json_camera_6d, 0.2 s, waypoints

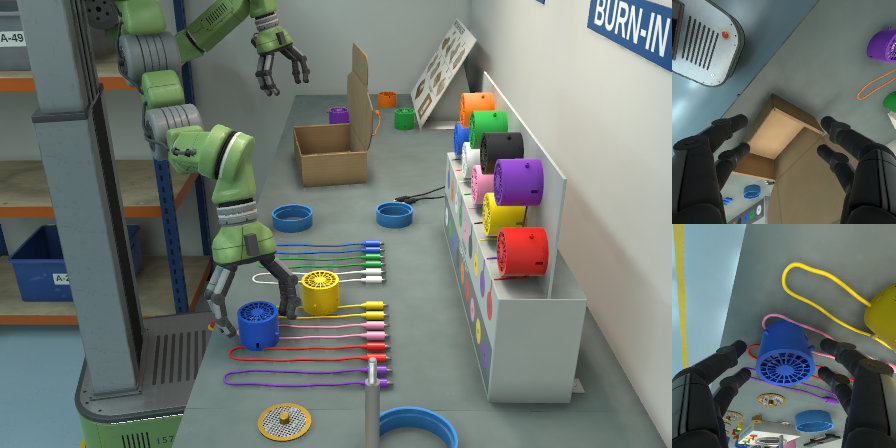R -121 144 1021, 16 98 13, 90 -20 39, 82, tips 19 -49 147, 18 49 147, -18 49 147, -18 -49 147. L -130 -369 1753, 29 89 34, 74 -44 52, 81, tips 19 48 147, 18 -49 147, -18 -49 147, -18 49 147. Base. Camera 608, -2 -90 -43
{"right": {"position": [-0.121, 0.144, 1.021], "rotation": [-0.413, -0.052, 0.909, 0.896, -0.204, 0.395], "gripper": 0.082, "thumb": [0.019, -0.049, 0.147], "index": [0.018, 0.049, 0.147], "middle": [-0.018, 0.049, 0.147], "ring": [-0.018, -0.049, 0.147]}, "left": {"position": [-0.130, -0.369, 1.753], "rotation": [-0.610, -0.103, 0.786, 0.738, -0.435, 0.516], "gripper": 0.081, "thumb": [0.019, 0.048, 0.147], "index": [0.018, -0.049, 0.147], "middle": [-0.018, -0.049, 0.147], "ring": [-0.018, 0.049, 0.147]}, "base": [0.000, 0.000, 0.000]}

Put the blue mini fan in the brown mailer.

{"right": {"position": [-0.120, 0.152, 1.022], "rotation": [-0.412, -0.047, 0.910, 0.896, -0.204, 0.395], "gripper": 0.082, "thumb": [0.019, -0.049, 0.147], "index": [0.018, 0.049, 0.147], "middle": [-0.018, 0.049, 0.147], "ring": [-0.018, -0.049, 0.147]}, "left": {"position": [-0.130, -0.369, 1.753], "rotation": [-0.610, -0.103, 0.786, 0.738, -0.435, 0.516], "gripper": 0.081, "thumb": [0.019, 0.049, 0.147], "index": [0.018, -0.049, 0.146], "middle": [-0.018, -0.049, 0.147], "ring": [-0.018, 0.049, 0.146]}, "base": [0.000, 0.000, 0.000]}
